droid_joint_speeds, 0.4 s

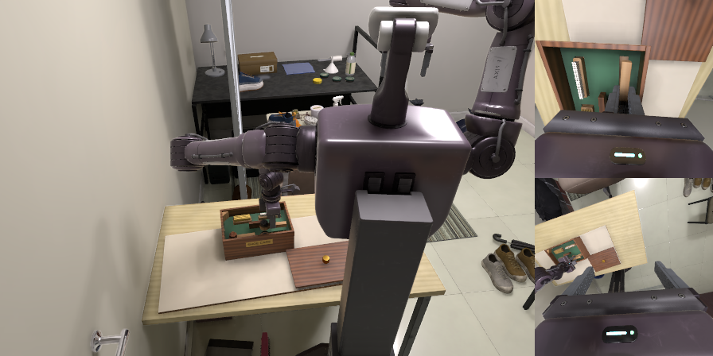R joints 159 8 -139 83 -78 70 141, 476 -122 1457, 0 0 -100, 0 -100 0, 110. L joints 48 69 -84 114 -63 -27 50, 324 284 935, 0 0 -100, -98 -21 0, 15. Torso joints 920. Base. Camera -655 174 1878, 80 10 -60, 10 -99 -3

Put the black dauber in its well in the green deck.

[0.00, 0.00, 0.00, 0.00, 0.00, 0.00, 0.00, 0.00, -0.08, -0.10, -0.04, -0.17, 0.14, -0.04, -0.03, 1.00, 0.000, 0.000, 0.000, 0.000]
